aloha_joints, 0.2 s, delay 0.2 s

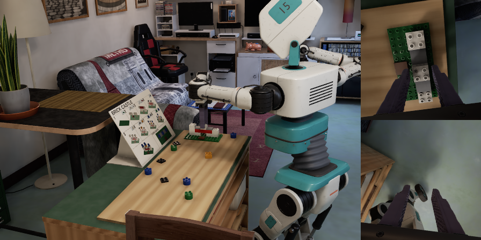R joints 133 92 -110 133 -75 108 -97, 280 -370 194, 0 0 -100, -63 -78 0, 44. L joints 90 13 -93 64 -89 87 81, 563 76 81, 0 0 -100, 51 -86 0, 44. Torso joints 333. Base. Camera -897 1406 803, 74 -59 -33, -64 -77 -4
[1.562, 0.235, -1.616, 1.113, -1.557, 1.525, 1.415, 0.35, 2.328, 1.604, -1.928, 2.319, -1.308, 1.879, -1.700, 0.34, 0.333, 0.000, 0.000, 0.000]

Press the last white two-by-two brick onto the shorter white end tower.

[1.595, 0.337, -1.602, 1.242, -1.542, 1.556, 1.442, 0.35, 2.328, 1.604, -1.928, 2.320, -1.308, 1.878, -1.699, 0.34, 0.333, 0.000, 0.000, 0.000]
